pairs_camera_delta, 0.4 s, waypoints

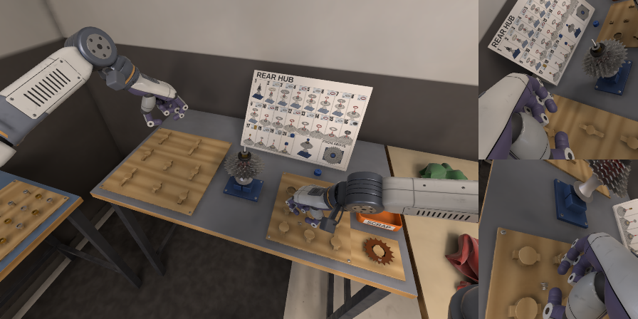R 181 168 636, 4 73 69, -70 -47 54, 9, tips 18 29 106, 18 64 108, 7 43 74, -10 40 66, -22 39 59. L -190 -97 592, 0 73 68, -85 36 -38, 16, tips 17 -25 106, 17 -69 108, 6 -43 74, -10 -40 66, -21 -39 60. Base. Head -17 43. Camera 592, 0 -73 -69

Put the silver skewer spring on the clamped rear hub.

R: position x=-2 y=-9 z=-11 rotation rx=+1.6 ry=+22.8 rz=+18.4 grip=+1 thumb thumb_x=+0 thumb_y=+0 thumb_z=+0 index index_x=+0 index_y=+1 index_z=+0 middle middle_x=+0 middle_y=+0 middle_z=+0 ring ring_x=+0 ring_y=+0 ring_z=+0 little little_x=+0 little_y=+0 little_z=-1 | L: position x=+0 y=-1 z=+1 rotation rx=+0.2 ry=+0.1 rz=-0.5 thumb thumb_x=+1 thumb_y=+0 thumb_z=+1 index index_x=+0 index_y=+1 index_z=+0 middle middle_x=+0 middle_y=+0 middle_z=-1 ring ring_x=+0 ring_y=+0 ring_z=-1 little little_x=+0 little_y=+0 little_z=+0 | base forward=+0 left=+0 turn_left=+0.0 | head pan=+0.2 tilt=+0.0
